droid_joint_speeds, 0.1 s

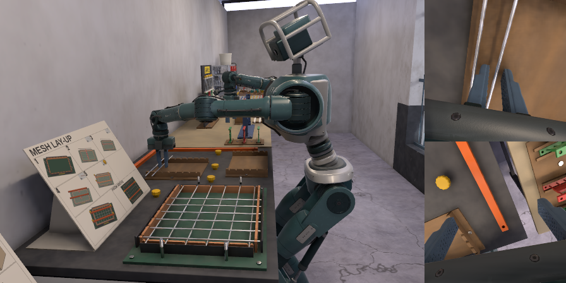R joints 109 82 -93 126 -78 102 -123, 329 -339 161, -1 -1 -100, -19 -98 1, 110. L joints 91 -1 -107 42 103 -79 -49, 594 23 21, 0 0 -100, -100 0 0, 18. Torso joints 314. Base. Camera 146 1391 436, 16 -96 -22, -99 -15 -5

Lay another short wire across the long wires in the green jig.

[0.00, 0.00, 0.00, 0.00, 0.00, 0.00, 0.00, 0.00, 0.00, 0.00, 0.00, 0.01, 0.00, 0.00, 0.00, 1.00, 0.000, 0.000, 0.000, 0.00]
